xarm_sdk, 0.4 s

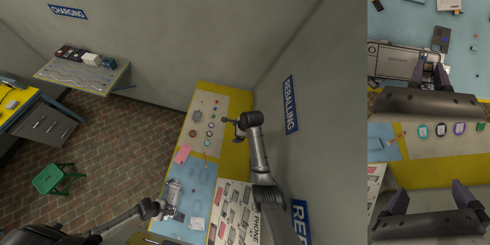R 537 -224 1140, 1 1 -100, 100 3 1, 94. L 59 77 910, -3 -54 -84, -100 7 -1, 25. Base. Camera 221 14 1798, 43 10 -90, 22 -98 0
right.set_servo_cartesian([537.2, -223.5, 1139.9, 179.4, -0.7, 91.7])
right.set_gripper_position(850)
left.set_servo_cartesian([59.0, 77.4, 909.6, -179.5, -32.8, -94.0])
left.set_gripper_position(228)
base.move(0.0, 0.0, 0.0)

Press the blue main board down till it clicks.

left.set_servo_cartesian([59.3, 77.1, 919.0, -179.5, -32.8, -94.0])
base.move(-0.1, 0.0, 0.0)
